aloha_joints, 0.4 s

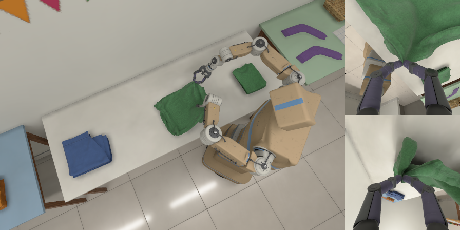R joints 98 27 -103 76 -47 4 -22, 582 -139 179, 40 41 -82, -90 32 -29, 0, tips 0 -9 145, 0 7 145. L joints 104 3 -100 82 -68 21 -67, 389 9 179, -7 -25 -97, 50 -85 18, 0, tips 0 9 143, 0 -7 144. Torso joints 497. Base. Camera 348 564 1512, 18 -28 -94, -87 -49 -2
[1.823, 0.056, -1.747, 1.439, -1.191, 0.359, -1.171, 0.00, 0.000, 0.009, 0.143, 0.000, -0.007, 0.144, 1.707, 0.463, -1.795, 1.320, -0.815, 0.075, -0.388, 0.00, 0.000, -0.009, 0.145, 0.000, 0.007, 0.145, 0.497, 0.000, 0.000, 0.000]

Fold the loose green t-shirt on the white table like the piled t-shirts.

[1.871, 0.174, -1.659, 1.579, -1.193, 0.329, -1.096, 0.00, 0.000, -0.009, 0.134, 0.000, 0.021, 0.127, 1.778, 0.459, -1.773, 1.364, -0.853, 0.028, -0.368, 0.00, 0.000, -0.001, 0.141, 0.000, -0.005, 0.139, 0.497, 0.000, 0.000, 0.000]
